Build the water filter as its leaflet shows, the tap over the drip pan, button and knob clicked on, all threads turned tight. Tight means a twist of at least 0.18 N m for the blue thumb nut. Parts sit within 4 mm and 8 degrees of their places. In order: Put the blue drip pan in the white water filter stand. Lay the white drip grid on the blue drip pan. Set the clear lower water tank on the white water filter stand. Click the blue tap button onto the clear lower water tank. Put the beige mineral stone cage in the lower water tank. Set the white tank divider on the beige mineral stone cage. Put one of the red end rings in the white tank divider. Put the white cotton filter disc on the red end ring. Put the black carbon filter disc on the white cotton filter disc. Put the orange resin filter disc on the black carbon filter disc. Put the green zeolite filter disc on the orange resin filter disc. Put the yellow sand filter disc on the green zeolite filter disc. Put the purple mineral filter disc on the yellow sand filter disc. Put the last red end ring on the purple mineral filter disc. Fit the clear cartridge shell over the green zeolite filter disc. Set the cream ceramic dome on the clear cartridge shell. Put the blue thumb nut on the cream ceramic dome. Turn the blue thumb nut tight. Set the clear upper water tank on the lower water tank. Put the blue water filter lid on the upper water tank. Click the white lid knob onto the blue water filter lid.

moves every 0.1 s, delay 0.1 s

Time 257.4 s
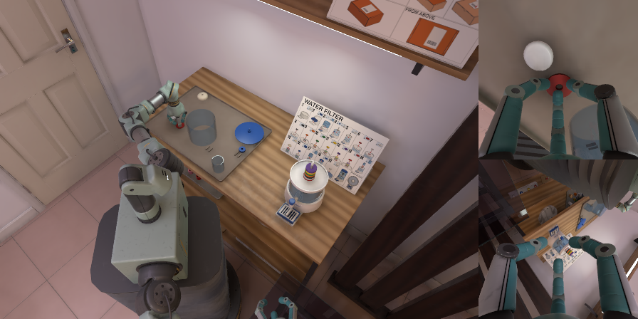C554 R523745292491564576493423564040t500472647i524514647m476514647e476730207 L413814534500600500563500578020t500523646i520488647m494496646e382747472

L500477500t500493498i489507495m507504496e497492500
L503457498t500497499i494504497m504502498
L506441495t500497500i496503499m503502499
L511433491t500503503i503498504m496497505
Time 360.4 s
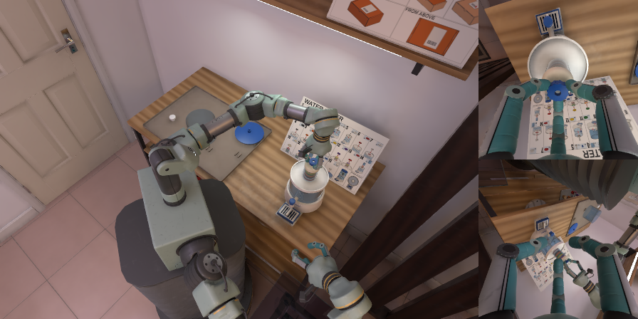C554 R550745331471564571476423560040t500472647i524514647m476514647e527729236 L570752426500600500410500544027t500521646i519488647m482490646e510709460

L499498501500568500500
L499498501500569500500t500488495i485510493m514507493
L498498500500569500500t500487494i484511491m515508492
L498498501500570500500i483511491m516509492
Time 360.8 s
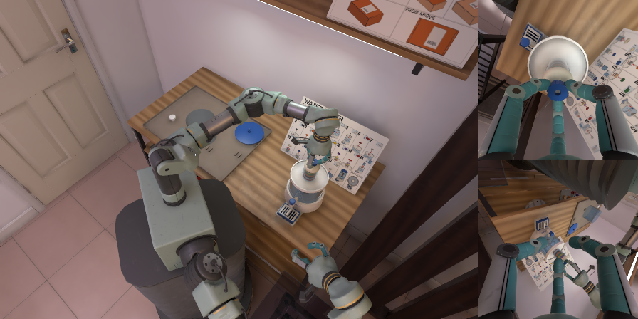C554 R550745331471564571476423560040t500472647i524514647m476514647e527729236 L570752426500600500466500594027t500521646i519489647m482489646e510705460

L498498501500570500500i483512491
L498498501500570500500
L498498501500569499500
L498498501500569499500
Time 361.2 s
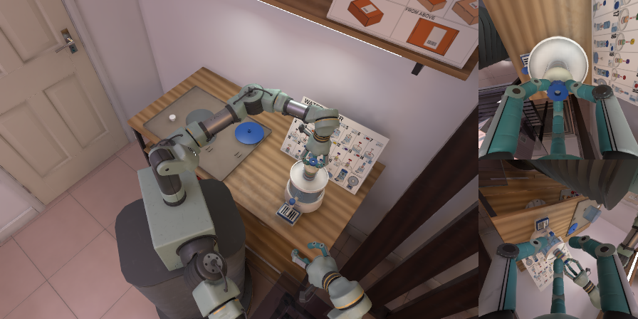C554 R550745331471564571476423560040t500472647i524514647m476514647e527729236 L570752426500600500544500590026t500521646i519489647m482489646e509701460

L498499501500569500500
L499498501500569500500e501496496
L499499501500569500500
L499499501500570500500
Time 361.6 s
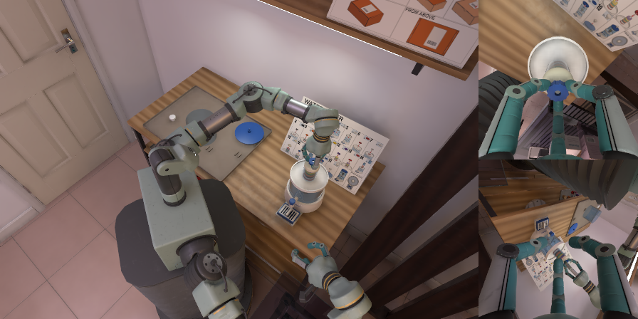C554 R550745331471564571476423560040t500472647i524514647m476514647e527729236 L570752426500600500595500532026t500521646i519489647m482490646e508698459

L498499501500570500500
L498499501500570500500
L499498501500569500500i485512491m517508491
L499499501500569500500
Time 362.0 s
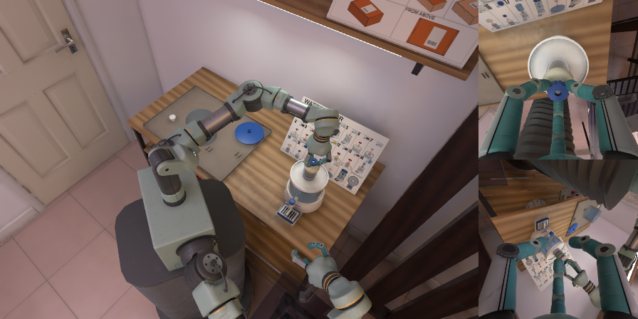C554 R550745331471564571476423560040t500472647i524514647m476514647e527729236 L570752426500600500589501455026t500521646i518489647m481490646e508696459

L499499501500569499500
L498499501500570500500
L498498501500570500500
L498498501500570500500
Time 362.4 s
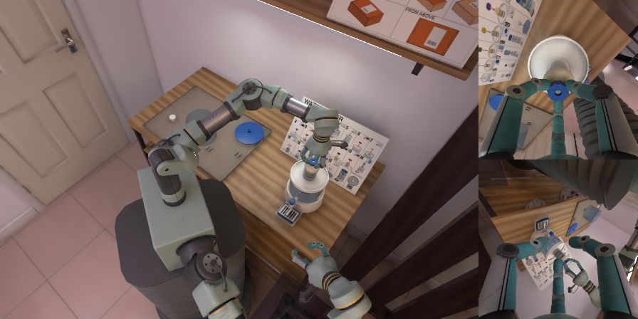C554 R550745331471564571476423560040t500472647i524514647m476514647e527729236 L570752426500600500530500405026t500521646i519490646m482490646e507694458

L499498501499569500500
L499499501499569500500
L498498501500569500500
L498498501500570500500
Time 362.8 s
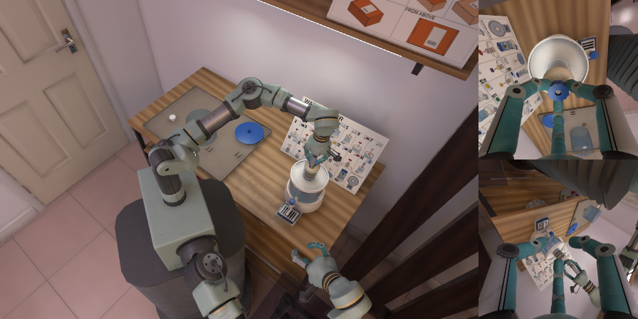C554 R550745331471564571476423560040t500472647i524514647m476514647e527729236 L570752426500600500454500411026t500521646i519490646m482490646e507692458

L498498501500558500500
L499498501500537500500
hold
hold
